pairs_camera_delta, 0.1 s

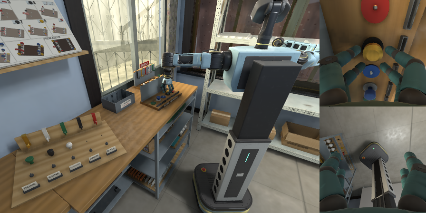R 848 -271 1233, 0 86 52, 74 35 -57, 112, tips 19 -66 131, 19 66 131, -19 66 131, -19 -66 131. L 66 -134 1414, 0 86 52, 82 29 -48, 42, tips 18 30 131, 19 -29 131, -19 -22 130, -19 22 130. Base. Camera 676, 0 -86 -52

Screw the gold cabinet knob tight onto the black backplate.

R: position x=+0 y=+0 z=+0 rotation rx=+0.0 ry=+0.0 rz=+0.0 index index_x=+0 index_y=+0 index_z=+0 middle middle_x=+0 middle_y=+0 middle_z=+0 ring ring_x=+0 ring_y=+0 ring_z=+0 | L: position x=+8 y=+1 z=-2 rotation rx=+0.1 ry=-29.5 rz=-17.9 grip=-3 thumb thumb_x=+0 thumb_y=-2 thumb_z=+1 index index_x=+0 index_y=+1 index_z=+0 middle middle_x=+0 middle_y=-5 middle_z=+1 ring ring_x=+0 ring_y=+5 ring_z=+1 | base forward=+0 left=+0 turn_left=+0.0
